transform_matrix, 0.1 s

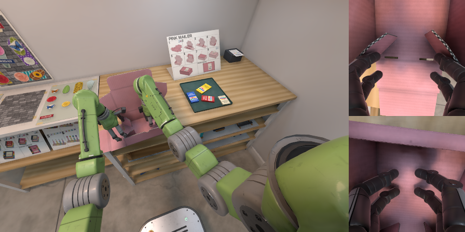R 611 -59 837, 1 0 -100, -98 -20 -1, 25, tips 18 -20 147, 18 21 146, -18 20 146, -18 -21 147. L 580 104 871, 10 -22 -97, -99 -8 -9, 88, tips 19 52 147, 18 -52 147, -18 -52 147, -18 51 147. Base. Head -19 50. Camera 103 -24 1463, 61 -21 -76, -32 -95 0
right matrix: 0.200 -0.980 0.012 0.611 -0.980 -0.200 0.003 -0.059 -0.001 -0.013 -1.000 0.837; gripper: 0.025; thumb: 0.018 -0.020 0.147; index: 0.018 0.021 0.146; middle: -0.018 0.020 0.146; ring: -0.018 -0.021 0.147
left matrix: 0.055 -0.993 0.102 0.580 -0.972 -0.077 -0.221 0.104 0.228 -0.087 -0.970 0.871; gripper: 0.088; thumb: 0.019 0.052 0.147; index: 0.018 -0.052 0.147; middle: -0.018 -0.052 0.147; ring: -0.018 0.051 0.147
base: 0.000 0.000 0.000
head: -0.329 0.869

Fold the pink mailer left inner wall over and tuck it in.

right matrix: 0.206 -0.979 -0.003 0.609 -0.979 -0.206 0.000 -0.060 -0.001 0.003 -1.000 0.825; gripper: 0.045; thumb: 0.018 -0.030 0.149; index: 0.018 0.031 0.149; middle: -0.018 0.030 0.149; ring: -0.018 -0.030 0.148
left matrix: 0.132 -0.977 0.165 0.573 -0.975 -0.158 -0.153 0.148 0.176 -0.141 -0.974 0.871; gripper: 0.090; thumb: 0.018 0.053 0.147; index: 0.018 -0.053 0.147; ring: -0.018 0.052 0.147
head: -0.328 0.869
